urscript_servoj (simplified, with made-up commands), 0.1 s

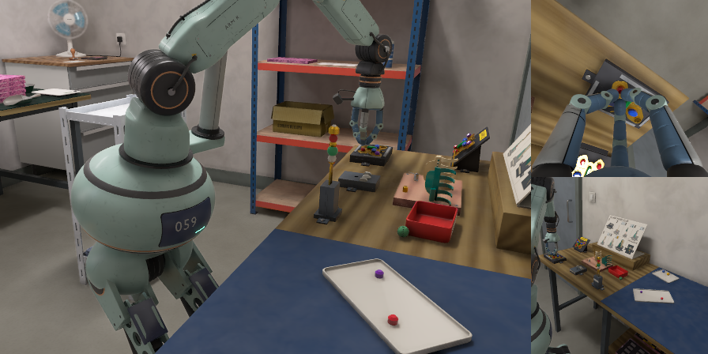R joints -69 39 84 -12 54 -34, 181 536 859, -1 -1 -100, -34 94 0, 5, tips 0 -10 146, 9 6 147, -9 6 147. Torso joints 199. Base. Camera 773 -633 1172, -60 73 -32, 77 64 2
servoj([-1.2070, 0.6855, 1.4717, -0.2037, 0.9390, -0.5974])
rq_move(246)
set_thumb([0.000, -0.010, 0.146])
set_index([0.009, 0.006, 0.147])
set_middle([-0.009, 0.006, 0.147])
set_torso([0.199])
set_base([0.000, 0.000, 0.0000])

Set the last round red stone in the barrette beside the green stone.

servoj([-1.1982, 0.6312, 1.4879, -0.1980, 0.9750, -0.6153])
rq_move(223)
set_thumb([0.000, -0.016, 0.146])
set_index([0.015, 0.009, 0.147])
set_middle([-0.015, 0.009, 0.147])
